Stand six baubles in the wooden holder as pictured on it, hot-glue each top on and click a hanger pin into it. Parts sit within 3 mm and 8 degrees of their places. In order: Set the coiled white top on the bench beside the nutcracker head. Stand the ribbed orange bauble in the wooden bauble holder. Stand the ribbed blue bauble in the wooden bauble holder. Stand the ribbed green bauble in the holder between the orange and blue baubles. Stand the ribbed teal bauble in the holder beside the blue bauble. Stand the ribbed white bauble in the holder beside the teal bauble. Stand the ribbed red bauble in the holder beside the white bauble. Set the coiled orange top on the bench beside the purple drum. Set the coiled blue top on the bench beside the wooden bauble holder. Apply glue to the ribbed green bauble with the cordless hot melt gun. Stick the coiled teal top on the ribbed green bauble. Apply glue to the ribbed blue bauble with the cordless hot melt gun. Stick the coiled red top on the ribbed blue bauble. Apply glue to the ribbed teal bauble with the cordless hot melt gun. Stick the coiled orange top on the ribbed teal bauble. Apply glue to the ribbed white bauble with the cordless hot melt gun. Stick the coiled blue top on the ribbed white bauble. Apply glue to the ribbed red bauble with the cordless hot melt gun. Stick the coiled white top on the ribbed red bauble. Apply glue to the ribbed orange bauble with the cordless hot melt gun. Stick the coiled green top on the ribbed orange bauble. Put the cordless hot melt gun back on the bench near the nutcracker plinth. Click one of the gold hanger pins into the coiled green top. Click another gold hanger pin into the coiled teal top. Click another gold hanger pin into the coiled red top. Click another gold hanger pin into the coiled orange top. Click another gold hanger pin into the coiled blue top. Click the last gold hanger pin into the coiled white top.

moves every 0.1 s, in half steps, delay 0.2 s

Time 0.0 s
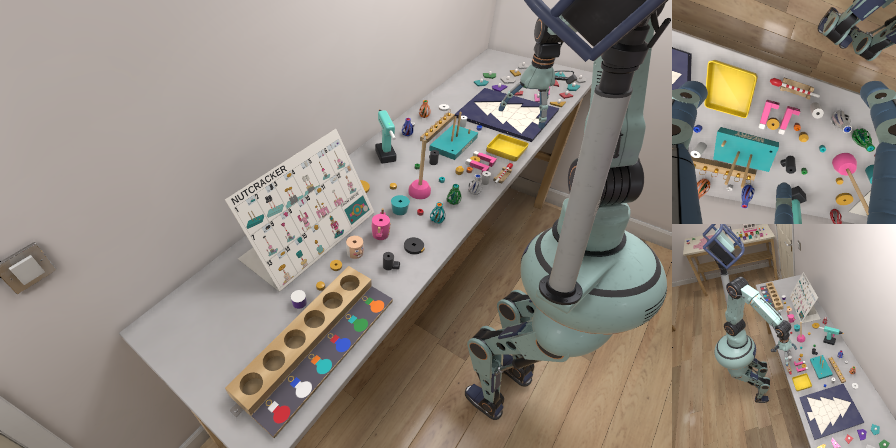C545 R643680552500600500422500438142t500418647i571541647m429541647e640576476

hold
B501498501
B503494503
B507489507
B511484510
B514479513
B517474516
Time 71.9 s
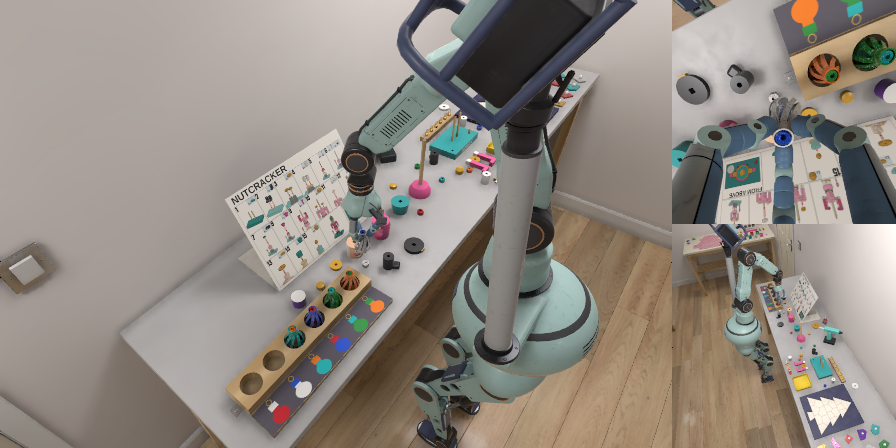C545 R504697440500600501400500502017t500483647i514508647m485509646e567574428

R415486400
R417486399
R417486399
R418486400
R418488400
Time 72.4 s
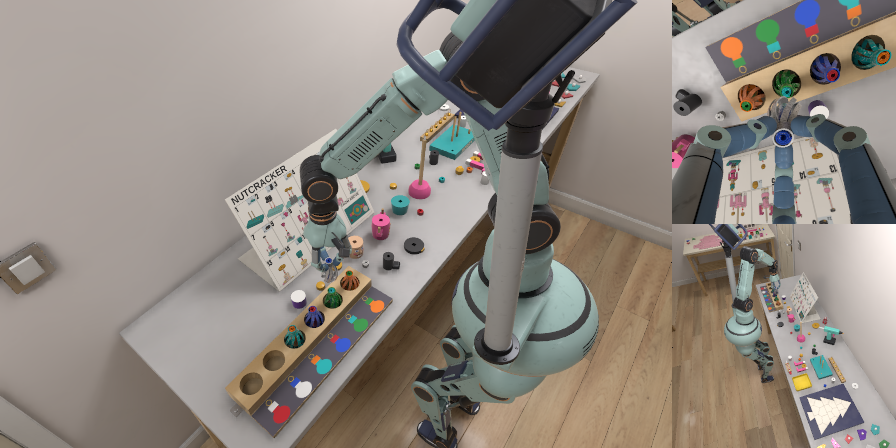C545 R485694416500600501400500502017t500483647i514508647m485509646e554578422

R418490400
R420498400
R421508403
R429526413
R440544427
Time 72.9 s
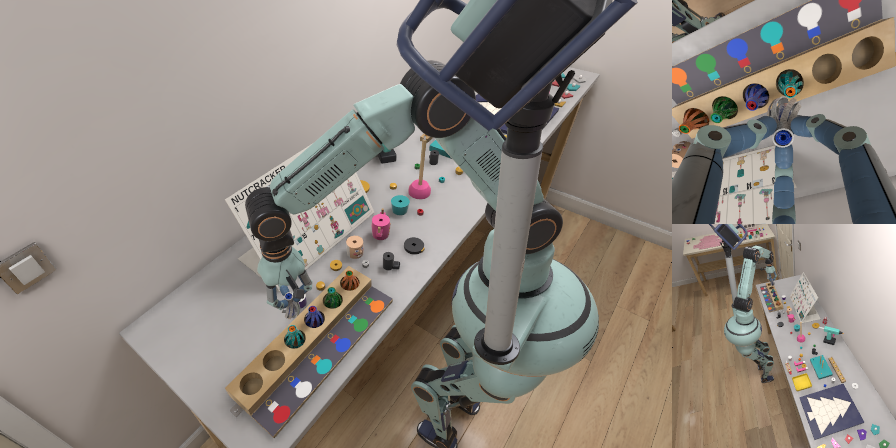C545 R461691386500600500400500502017t500483647i514508647m485509646e538588410

R464550456
R483546480
R495528494
hold
hold
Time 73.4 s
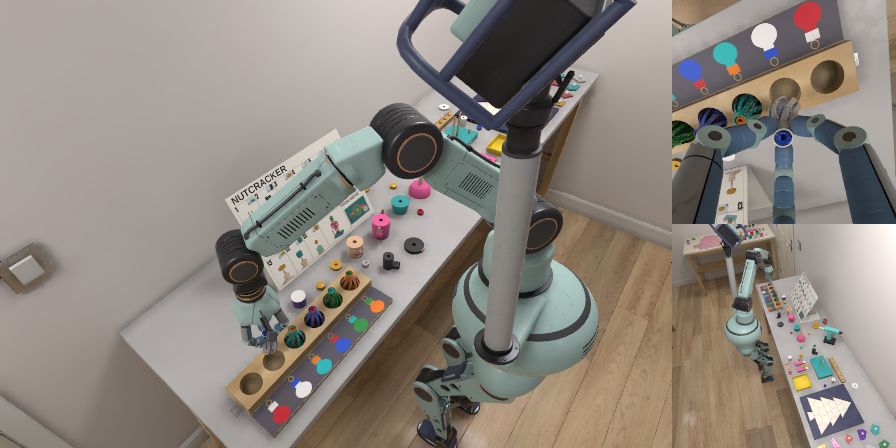C545 R451701372500600500400500502017t500483647i514508647m485509646e525601400

hold
R498528501
R498554501
R498570501
R500568500t500503499i498498499m501499500
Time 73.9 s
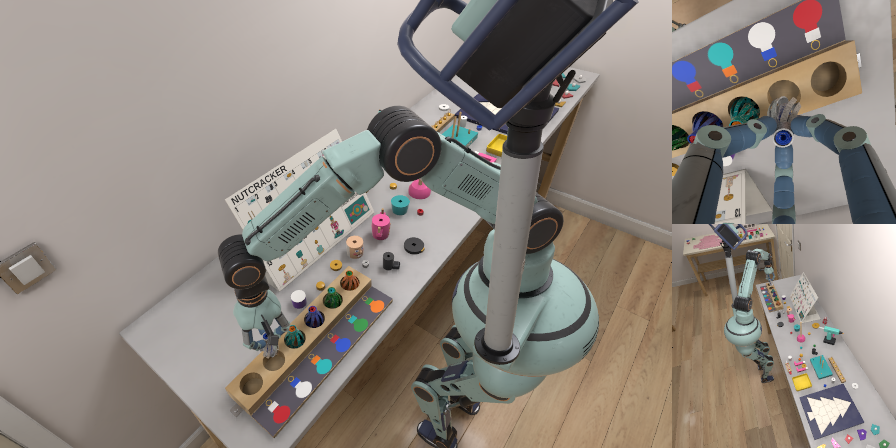C545 R451704372500600500400500502017t500483647i514508647m485509646e523602400

R500556500
R500538500
R500518500
R500506500
hold
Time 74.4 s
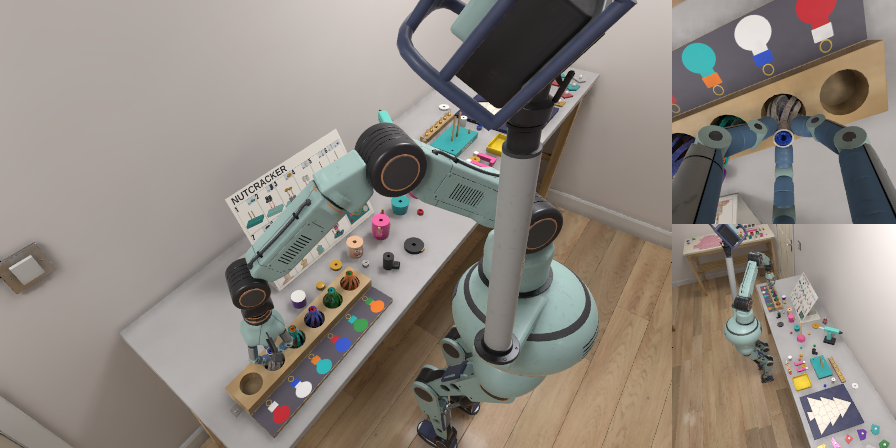C545 R450720372500600500400500502017t500484647i514508647m485509646e518609398

hold
Rt500501499i499498499
Ri500499500m501500500
Rt500499500i501501500m499501500
Rt500497500i503502500m497502500
Rt500495500i504503500m495503500
Rt500494500i506503500m495502500
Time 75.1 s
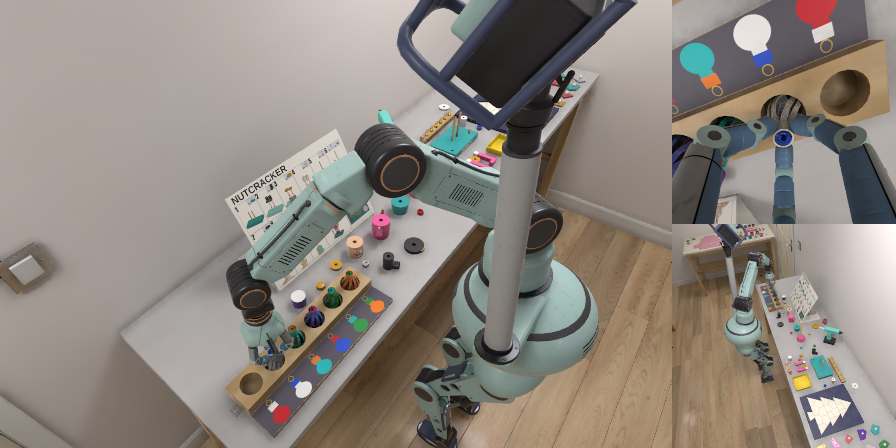C545 R450720372500600500400500502018t500483646i515508647m485509646e518609398

Ri504502500m497501500
hold
hold
hold
R500468500
R501432502500496500500
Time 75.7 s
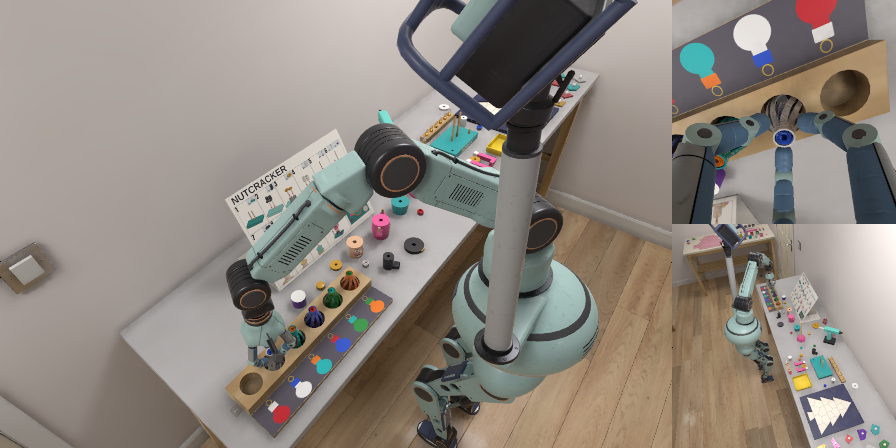C545 R450720372500600500400500502030t500477647i520511647m480512646e518609398

R501404506500490500500
R505390513502486499500
R509390536503484501500
R515398564503482501500
R521418590502482499500
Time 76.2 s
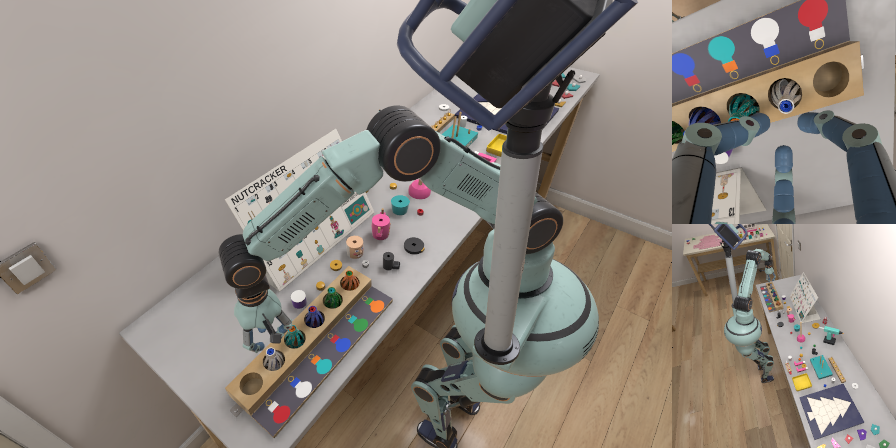C545 R451702374499600500400499496031t500477647i520511647m480512646e525601401

R524438604502482499500
R525456615502484499500
R528466621502484499500
R529474622502482499500
R528478621504482498500
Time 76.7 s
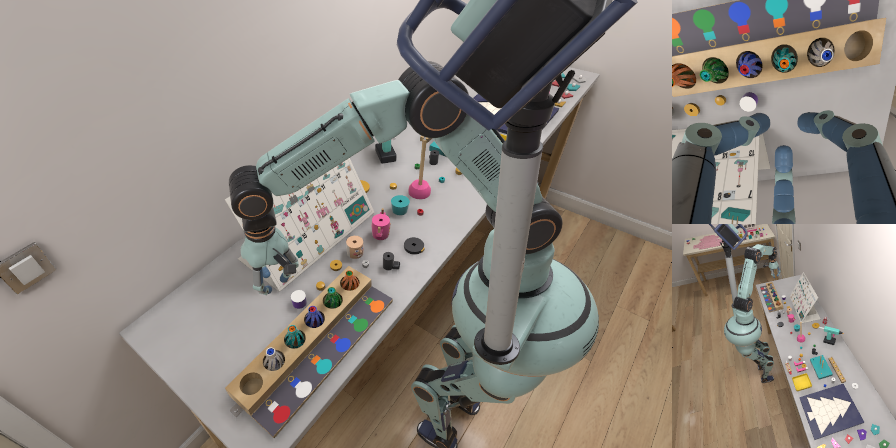C545 R455682394498600501402498481031t500477647i520511647m480512646e537588413

R529480622504482498500
R529482622503482501500
R528482621503484501500
R529482622504482500500
R527482623504482498500
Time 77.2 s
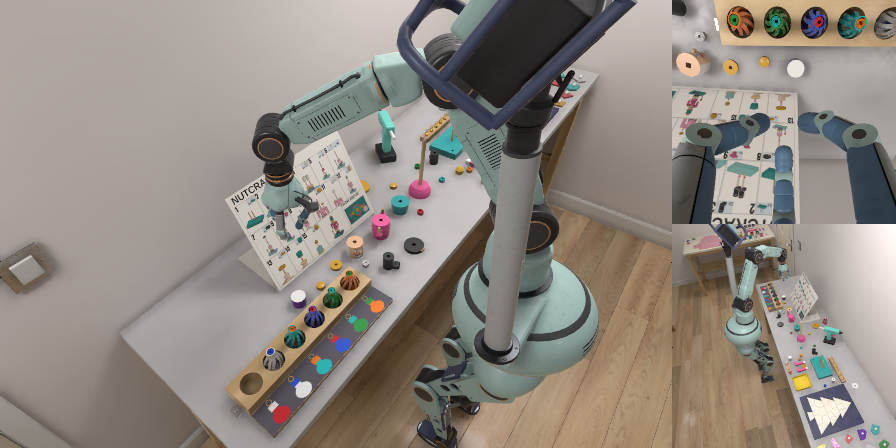C545 R463675431498600502407499463031t500477647i520511647m480512646e547583425

R526480621502484499500
R527480623503484501500
R529480622504482500500
R529482622504482500500
R528482621503482501500
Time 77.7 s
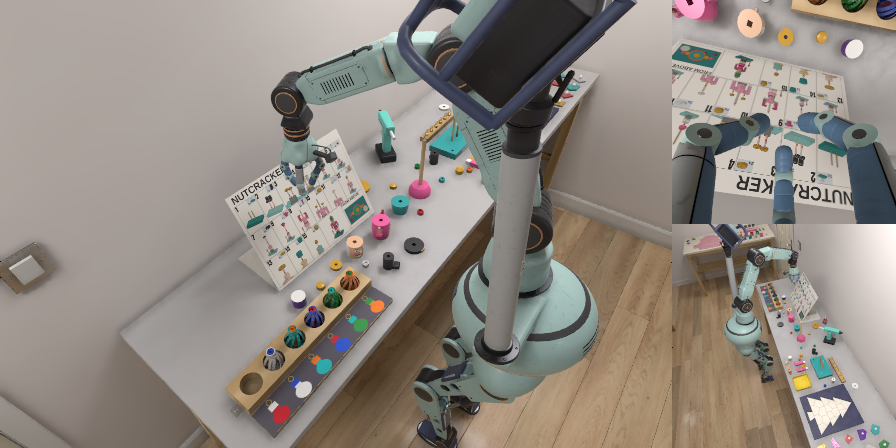C545 R471670465497600503414499449031t500477647i520511647m480512646e551582434

R529482622502482499500
R526482621502482499500
R526482621503484501500
R528482621504484500500
R530482620504482500500
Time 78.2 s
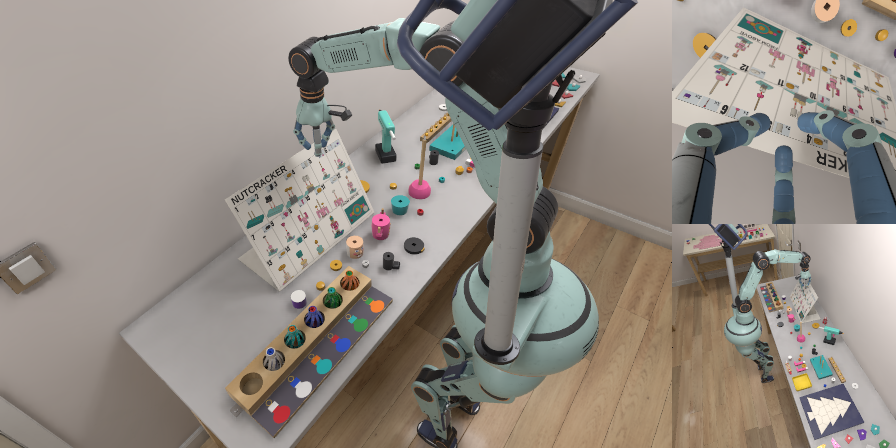C545 R478664498496600504424500435031t500477647i520511647m480512646e550586446

R529486622503482501500
R528496625503482501500
R527512623503482501500
R526538612503484501500
R522564596503484501500
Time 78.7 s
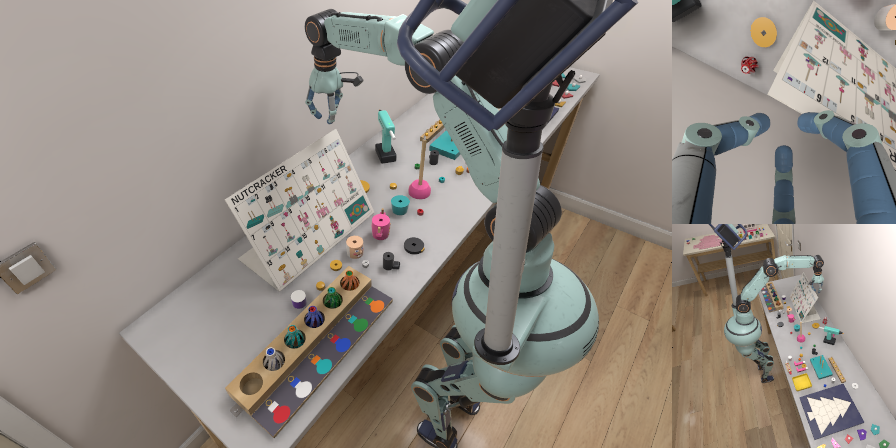C545 R486660531495600505436501423031t500477647i520511647m480512646e547597464

R516594566504482500500
R507616535504482500500
R501624511503482501500
R500628500503482501500
R500616500503484501500
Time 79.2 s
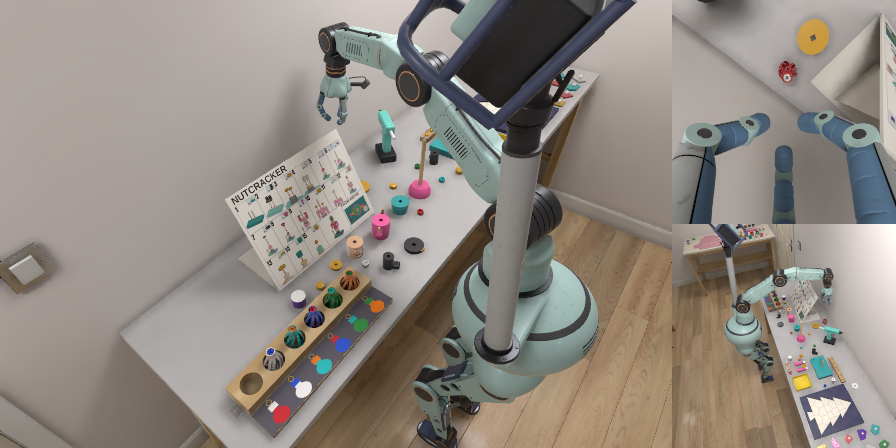C545 R491677553494600506448502415031t500477647i520511647m480512646e545613479

R499606498503486501500
R499580498503490501500
R501554497500494500500
R500526500500496500500
R500508500
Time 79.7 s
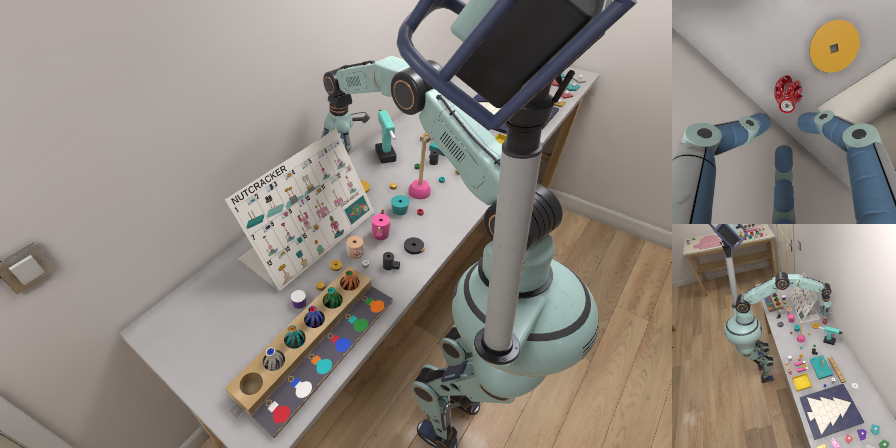C545 R491710553493600506462503408031t500477647i520511647m480512646e543620482

R500500500
hold
R500504500
R500524500
R503544501
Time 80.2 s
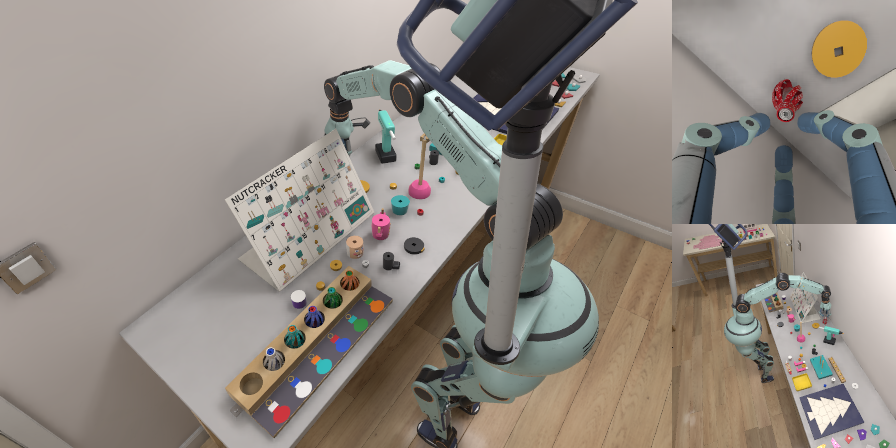C545 R491713553493600506464503407031t500477647i520511647m480512646e542621482

R503546501
R500536500
R500520500
R500506500
hold
